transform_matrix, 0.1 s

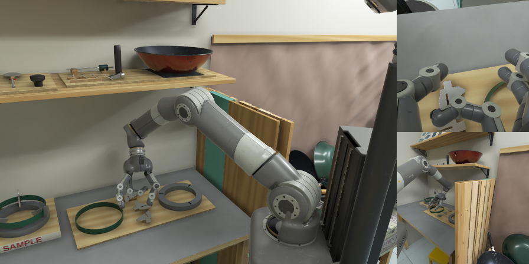R 573 -215 129, -24 56 -79, 90 44 4, 79, tips 0 -35 176, 30 71 178, 0 67 178, -30 -25 119. Base. Camera 215 776 809, 14 -93 -35, -99 -16 4
matrix: -0.367 0.899 -0.238 0.573 0.705 0.436 0.559 -0.215 0.606 0.037 -0.794 0.129; gripper: 0.079; thumb: 0.000 -0.035 0.176; index: 0.030 0.071 0.178; middle: 0.000 0.067 0.178; ring: -0.030 -0.025 0.119
base: 0.000 0.000 0.000

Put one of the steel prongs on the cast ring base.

matrix: -0.501 0.779 -0.377 0.573 0.605 0.627 0.491 -0.249 0.619 0.018 -0.785 0.109; gripper: 0.078; middle: 0.000 0.067 0.179
base: 0.000 0.000 0.001
